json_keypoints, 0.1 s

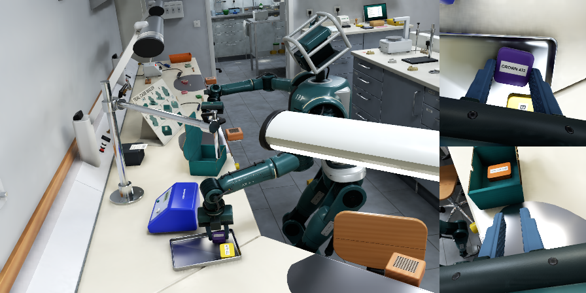R 539 -232 1015, 13 84 -53, 99 -15 1, 20. L 448 576 902, 0 -26 -97, -100 -6 2, 44. Base. Camera 300 1735 1715, 9 -92 -39, -99 -6 -8
{"right": {"points": [523.0, -333.4, 1078.4, 518.6, -229.5, 1015.1, 558.6, -235.4, 1015.6]}, "left": {"points": [448.4, 606.5, 1017.8, 415.9, 573.7, 902.5, 480.2, 577.5, 901.3]}, "base": [0.0, 0.0, 0.000]}

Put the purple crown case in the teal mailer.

{"right": {"points": [523.0, -333.5, 1078.4, 518.5, -229.6, 1015.1, 558.5, -235.5, 1015.6]}, "left": {"points": [447.6, 608.4, 1042.8, 419.3, 575.6, 927.4, 475.7, 579.4, 926.4]}}
